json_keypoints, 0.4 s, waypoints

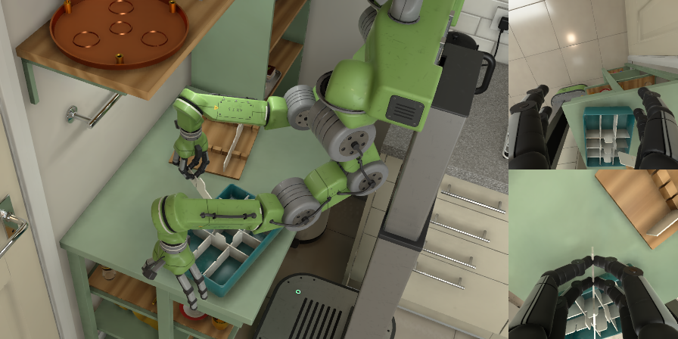R 502 40 885, -1 -2 -100, -59 -80 2, 0, tips 18 -6 145, 18 6 145, -18 6 146, -18 -6 146. L 346 463 972, 0 -1 -100, 97 -26 0, 126, tips 18 74 147, 18 -74 147, -18 -74 147, -18 74 147. Base. Camera -60 1252 2269, 21 -67 -71, -93 -37 8
{"right": {"points": [502.4, 42.6, 1004.9, 507.5, 48.4, 884.8, 495.6, 32.3, 885.1], "thumb": [18.4, -6.2, 145.0], "index": [18.4, 5.8, 145.5], "middle": [-18.4, 5.7, 145.7], "ring": [-18.4, -6.3, 145.6]}, "left": {"points": [345.5, 463.4, 1091.8, 416.2, 443.8, 972.0, 275.1, 481.8, 971.6], "thumb": [18.4, 74.0, 146.6], "index": [18.4, -74.1, 146.5], "middle": [-18.4, -74.1, 146.5], "ring": [-18.4, 74.1, 146.5]}, "base": [0.0, 0.0, 0.000]}

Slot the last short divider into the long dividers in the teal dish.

{"right": {"points": [442.6, 181.0, 1003.9, 444.7, 189.0, 883.8, 438.3, 170.0, 884.1], "thumb": [18.4, 20.5, 127.3], "index": [18.4, -33.6, 115.2], "middle": [-18.4, -33.6, 114.5], "ring": [-18.4, 33.6, 114.4]}}
